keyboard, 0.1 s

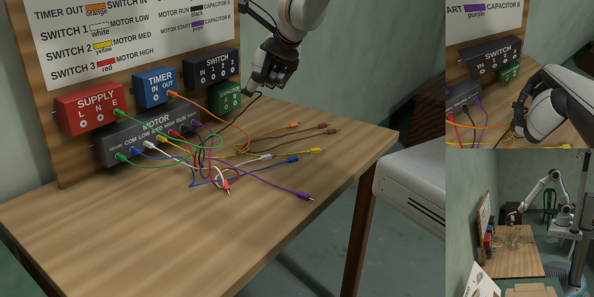R 53 347 927, -45 90 0, 21 11 97, 0, tips 26 52 154, 27 79 156, 9 64 89, -14 62 79, -31 60 72. Base. Camera 497, -2 48 88, 100 4 0

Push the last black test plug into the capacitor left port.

> a2 f6 w13 i1 e4
